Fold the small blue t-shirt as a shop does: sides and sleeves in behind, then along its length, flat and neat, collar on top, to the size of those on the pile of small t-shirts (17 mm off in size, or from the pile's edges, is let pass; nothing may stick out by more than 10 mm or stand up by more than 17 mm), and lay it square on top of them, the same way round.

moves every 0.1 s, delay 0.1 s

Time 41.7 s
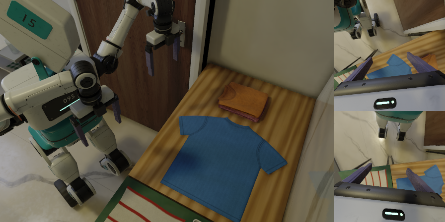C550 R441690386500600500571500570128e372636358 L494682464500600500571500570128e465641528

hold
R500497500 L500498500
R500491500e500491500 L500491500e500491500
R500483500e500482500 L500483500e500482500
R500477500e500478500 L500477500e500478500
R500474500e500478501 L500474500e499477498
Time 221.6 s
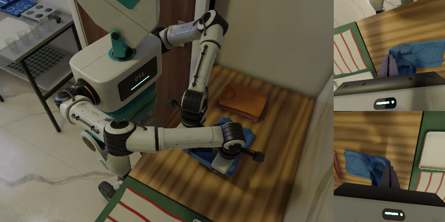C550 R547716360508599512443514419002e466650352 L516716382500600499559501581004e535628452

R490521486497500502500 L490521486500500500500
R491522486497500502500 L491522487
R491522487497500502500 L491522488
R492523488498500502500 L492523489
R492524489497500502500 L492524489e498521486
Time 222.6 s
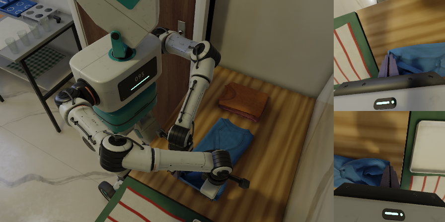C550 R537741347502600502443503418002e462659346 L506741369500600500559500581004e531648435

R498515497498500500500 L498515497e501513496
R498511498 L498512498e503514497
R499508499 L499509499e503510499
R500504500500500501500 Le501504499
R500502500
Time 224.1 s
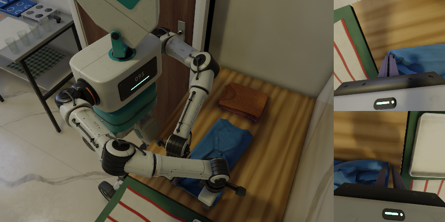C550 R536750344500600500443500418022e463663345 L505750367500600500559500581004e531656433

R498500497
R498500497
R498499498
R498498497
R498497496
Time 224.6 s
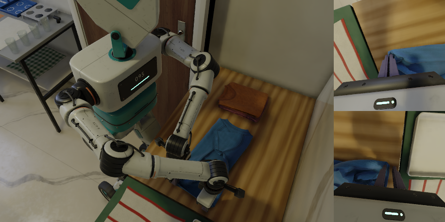C550 R534750343500600500443500418022e462663345 L505750367500600500559500581004e531656433

R498495496
R497492496
R497490496
R499488497
R499487499
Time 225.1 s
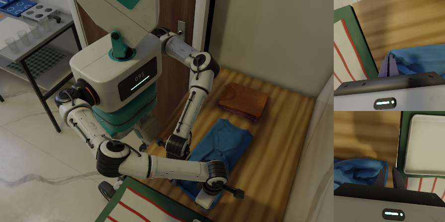C550 R533747341500600500443500418022e460661343 L505750367500600500559500581004e531656433

R499486500
R500484501
R502483503e501488504
R502484504
R503484504
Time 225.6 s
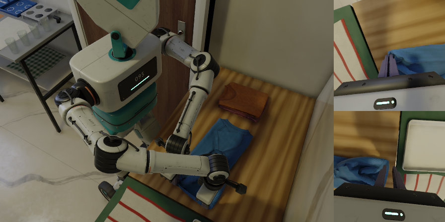C550 R533737342500600500443500418022e459657344 L505750367500600500559500581004e531656433

R503485505500500500500
R502487505
R502492504
R501496502
hold
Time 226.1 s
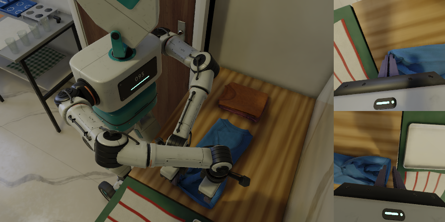C550 R534731344500600500443500418022e460653346 L505750367500600500559500581004e531656433

hold
hold
R499502500502502498503 L500502500498500498500
R498503501504503495505 L500501500496500496500e502497502
R497504503507505492500 L499500500495499496500
R496505505510507489504 L499501500494499496500
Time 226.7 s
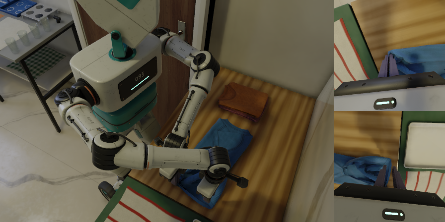C550 R534731344504600503441504420025e457653343 L505750367503600497559501581004e531655433

R494507507512508488500 L500501500494500496500
R494509508512509488503 L500500500495500496500e502496502
R496511508512509488500 L500501499495499496500
R496512508511508489500 L500501499495499496500
R496512509510507490500 L500501500495500496500
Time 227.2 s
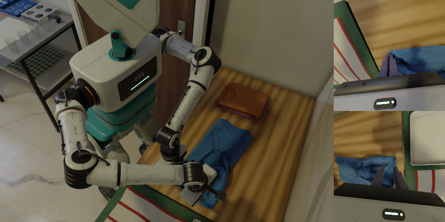C550 R532736348527594520433534433032e439658333 L505750367511598487558504581004e532651435

R497511509509506491503 L500501500495500496500e500497501
R498511508509506492500 L500501500496500498500
R499511508508505493500
R500510508506504494500 L500502500500500500500
R501509507505504495500
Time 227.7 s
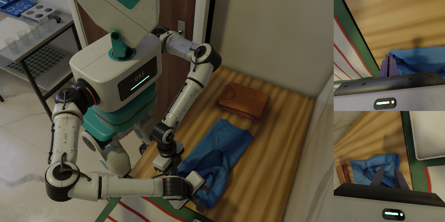C550 R530742353545584531434555449035e427667328 L505750367516597480558507581004e532649435

R501508505504503497500
R502507504502501498500
R502505502501501499500
R502503501
R501501501
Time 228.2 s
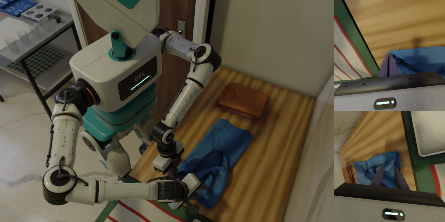C550 R531746356552579533435561456035e424670328 L505750367516597480558507581004e532649435

hold
hold
hold
R503500501
R505500503
R506500505
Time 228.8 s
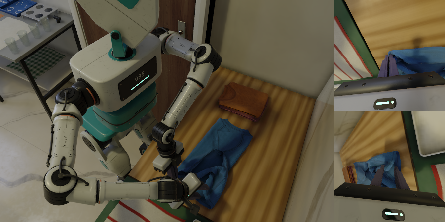C550 R532746356552579533435561456035e425670328 L505750367516597480558507581004e532649435

R507500505
R507500504
R506500504
R506501504
R506501504
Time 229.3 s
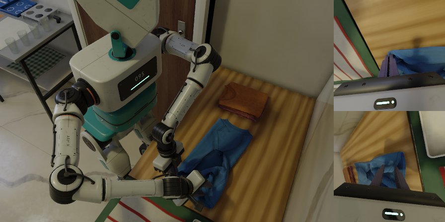C550 R535746359552579533435561456035e429670328 L505750367516597480558507581004e532649435

R507500504
R506500504500499500500
R504500503
hold
R500500500
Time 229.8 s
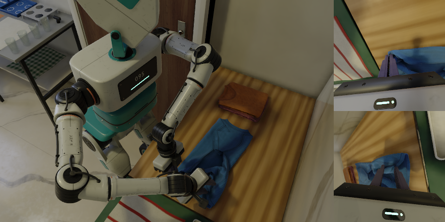C550 R538746361551579534435561455035e432671329 L505750367516597480558507581004e532649435

R500500500500500500488
hold
hold
hold
R500500500500500500489
hold
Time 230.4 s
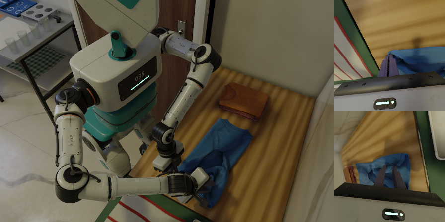C550 R538746361551579534435561455014e432670329 L505750367516597480559507581004e532649435

R500500499500500500488
hold
hold
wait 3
R499499500499499502510
R499498500497497504519
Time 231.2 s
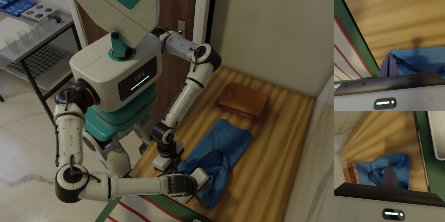C550 R538746361551579534435561455000e432670329 L505750367516597480559507581004e532649435

R499497501494495506500
R498496501492494508528
R497496501491493509500
R497497501491492510509
R497498501491491510500
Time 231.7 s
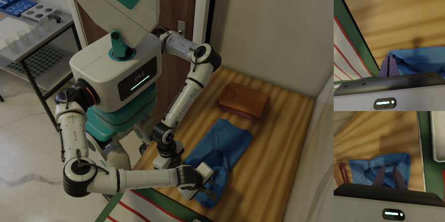C550 R537744361538588528433547443028e440665332 L505750367516597480558507581004e532649435

R497500501491492510509
R497501501491493509500e523487514
R497503501492493509504
R497503501492493508500
R497505501493494506500
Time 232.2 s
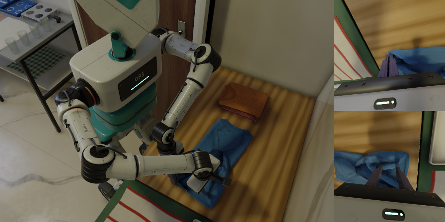C550 R535744362519596518436527428050e452659339 L505750367516597480558507581004e532649435

R498507500494495505500
R499508500495496505500
R499509500497497503500
R499509500498498502500
R500508500
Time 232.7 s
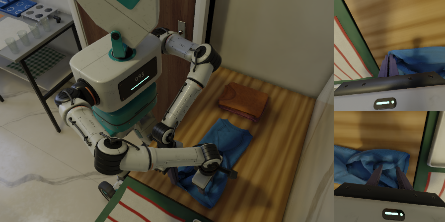C550 R534748362507599508442511419050e459658343 L505750367516597480558507581004e532649435

R500506501
R500503500
hold
hold
hold
R500500500500499501493
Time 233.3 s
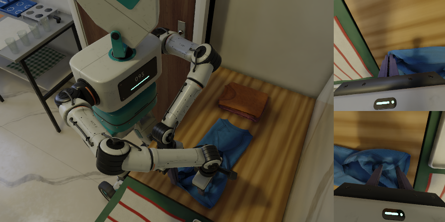C550 R534750362506600507442509419050e460660344 L505750367516597480559507581004e532649435

R500500500500499501490
R501501501500500500490
R502501502500500500490
R502501503500500500490
R502500503500500500490
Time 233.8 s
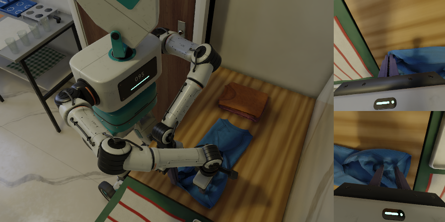C550 R535751363505600507443509418040e461660344 L505750367516597480558507581004e532649435

R502500502500500500490
R502500502500500500490
R502501503500500500490
R502501503500500500490
R502501502
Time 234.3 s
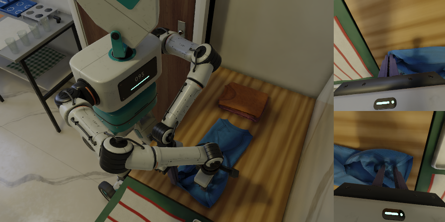C550 R536751364505600507443509418026e462660345 L505750367516597480558507581004e532649435

R502501502500500500490
R502501503500500500490
R502500503500500500493
R501500501500500500495
R500500500500500500495
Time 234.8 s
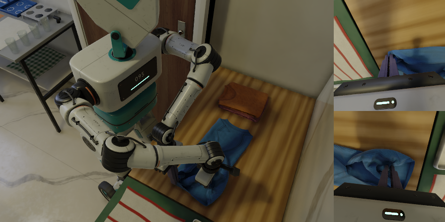C550 R537751365505600507443509418010e463660346 L505750367516597480558507581004e532649435

R500501500500500500495
hold
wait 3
R500500500500500500490
hold
hold
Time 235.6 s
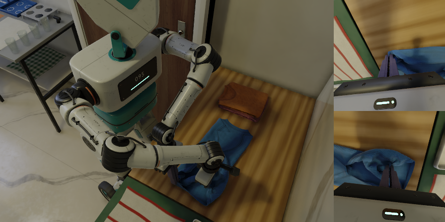C550 R537751366505600507443509418004e463660346 L505750367516597480558507581004e532649435

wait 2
R500499499
R500497499
R500495498
R499494496501500499500
R499494495
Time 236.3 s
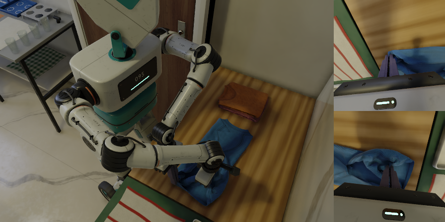C550 R536750365505600507443509418003e463660346 L505750367516597480558507581004e532649435

R499494494502501499500
R498495493502501498500
R497496492502501498500
R496497492502501498500
R496498491503501499500
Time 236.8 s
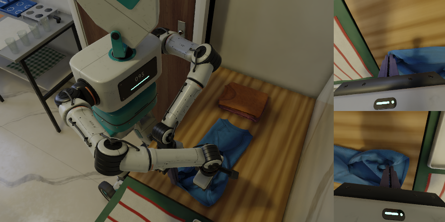C550 R535746362508599510442513419003e459659343 L505750367516597480559507581004e532649435

R496499490503501499500
R495500490503501498500
R495501491
R495501490502501499500
R495502490
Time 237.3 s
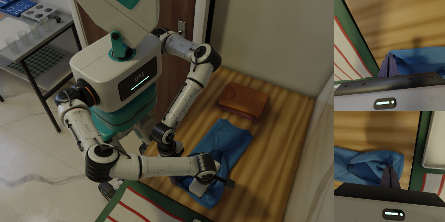C550 R533746357511598515442519421003e453660339 L505750367516597480559507581004e532649435

R495502490
R496502493
R497502495500500500500
hold
hold
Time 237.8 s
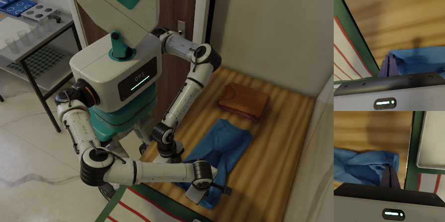C550 R530747352512598516441520422003e450661337 L505750367516597480558507581004e532649435

hold
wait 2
R501499499
R502498498501499499500
R504498498501498499500
R505498498501497500500
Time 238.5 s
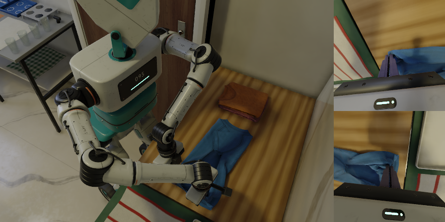C550 R531746352513598517442521421003e450661337 L505750367516597480558507581004e532649435

R506497498500496500500
R507496496500496499500
R508497495501495499500
R509498496501495500500
R510498496500495500500
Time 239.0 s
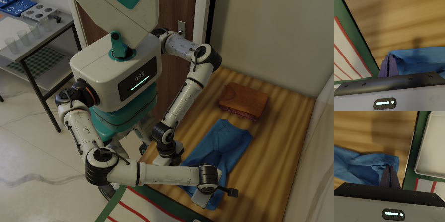C550 R535745350512597519449523417003e453663338 L505750367516597480558507581004e532649435

R510498495500495499500
R510499495501495499500
R510500495501494500500
R511500495500493500500
R512500495500494499500
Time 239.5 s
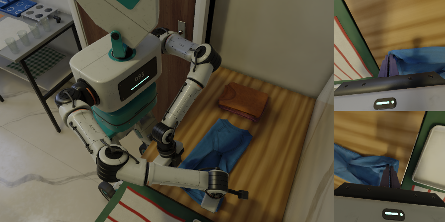C550 R540744347510597522458524412003e459666342 L505750367516597480558507581004e532649435

R511500495500494499500
R510502495500494499500
R508502496500496500500
R506501498500497500500
hold
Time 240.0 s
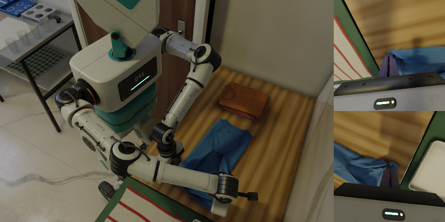C550 R545744345508597523467525409003e467670348 L505750367516597480558507581004e532649435

hold
hold
hold
hold
R501500499
hold
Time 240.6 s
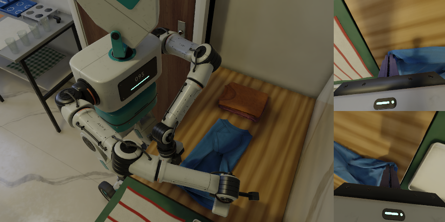C550 R546744345508597523468524408003e468670349 L505750367516597480559507581004e532649435

hold
hold
R500498500
R499496500
R498494500
R497494501
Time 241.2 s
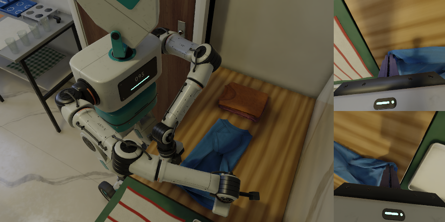C550 R546743345508597523468524408003e468670349 L505750367516597480559507581004e532649435

R495493502501501500500
R494492501501502500500
R493493502501503500500
R492495502501503500500
R492496502501503500500
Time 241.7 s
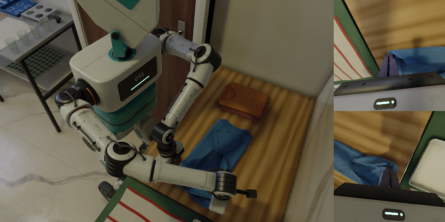C550 R543740346509597523466525409003e464666345 L505750367516597480559507581004e532649435

R492497502501503500500
R491500502501503500500
R491502502501504500500
R491503502501504500500
R491504502501503499500
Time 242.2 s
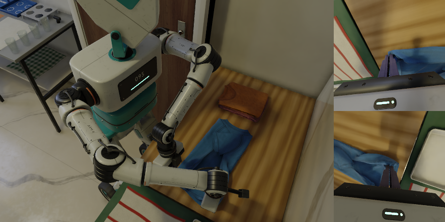C550 R538739347511596524460526412003e457664341 L505750367516597480559507581004e532649435

R492507501501503499500e489495494
R492509501501503500500e490498495
R493510501500503500500
R493512501500502500500
R494512500
